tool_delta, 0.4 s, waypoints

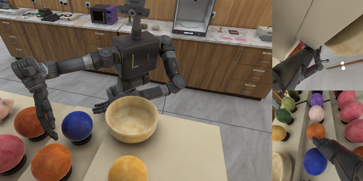R -255 465 398, 80 60 1, -36 50 -78, 21, tips 68 88 87, 30 119 116, 6 128 123, -19 119 117, -43 101 101. L -115 470 552, -39 -91 -16, 55 -37 75, 32, tips 53 -100 81, 27 -141 101, 5 -153 102, -18 -145 97, -40 -122 85. Camera 593, 1 64 77, 100 -1 0

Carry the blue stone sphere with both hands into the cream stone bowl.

R499505505500500500499t500500500i500500500m500500499r500500500 L505491496509507496498t502498497i500498497r500500500l500500500
